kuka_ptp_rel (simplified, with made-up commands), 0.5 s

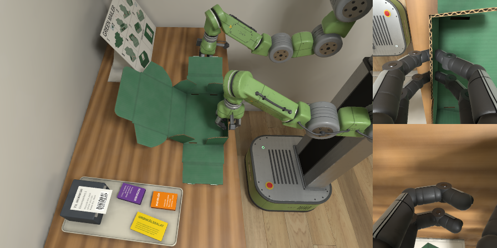R joints 6 2 57 61 120 144 26, 565 -261 48, 14 -6 -99, 2 100 -6, 63, tips 18 25 94, 18 104 128, -18 104 127, -18 22 98. L joints -10 -17 84 51 117 159 -60, 482 103 71, 0 -10 -100, 100 -5 1, 0, tips 19 5 145, 18 -8 146, -18 -7 145, -18 6 145. Torso joints 618. Base. Camera 625 634 867, 1 -55 -83, -100 -2 0

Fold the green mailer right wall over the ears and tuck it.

R: PTP_REL {A1 -1.83, A2 0.85, A3 1.53, A4 -0.62, A5 2.22, A6 5.27, A7 -0.02}
R: GRIP(65.5)
R: SET_index({index_x 0.0, index_y 1.1, index_z -0.9})
R: SET_middle({middle_x 0.0, middle_y 2.7, middle_z -3.1})
L: PTP_REL {A1 -3.75, A2 1.14, A3 -0.79, A4 -1.70, A5 -4.34, A6 -1.16, A7 2.58}
L: SET_thumb({thumb_x -0.9, thumb_y 0.3, thumb_z -0.5})
L: SET_middle({middle_x 1.0, middle_y -1.0, middle_z 0.1})
L: SET_ring({ring_x 0.0, ring_y 1.0, ring_z 0.9})
